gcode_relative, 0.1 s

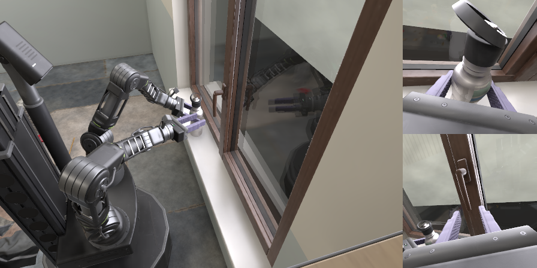R 485 89 787, 91 39 -14, 40 -92 0, 42. L 560 377 561, 82 -25 -51, -29 -96 0, 71. Camera 255 -744 1516, 20 70 -68, 96 -28 0

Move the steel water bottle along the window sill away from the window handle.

T1 G91 G1 X-0.1 Y2.2 Z-0.7 A0.2 B-0.3 C0.2 S42.4
T2 G91 G1 X0.2 Y-0.5 Z-0.9 A-0.1 B0.1 C-0.1 S101.6
